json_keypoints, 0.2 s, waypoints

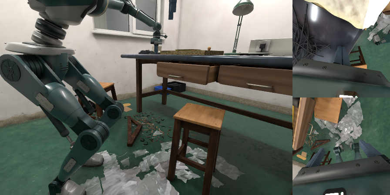R 480 5 928, 0 0 -100, 0 -100 0, 110. L 400 643 772, -1 1 -100, -57 -82 0, 0. Camera 439 -648 768, -9 95 -31, 100 10 1
{"right": {"points": [480.3, 5.1, 1047.8, 480.3, 70.1, 927.8, 480.3, -59.9, 927.8]}, "left": {"points": [401.9, 641.7, 892.1, 394.6, 634.4, 772.1, 406.2, 651.2, 772.2]}}

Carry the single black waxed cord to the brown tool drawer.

{"right": {"points": [480.5, 5.3, 1047.7, 480.5, 70.3, 927.7, 480.4, -59.7, 927.7]}, "left": {"points": [401.7, 642.5, 894.1, 394.6, 635.6, 774.1, 406.0, 652.0, 774.2]}}
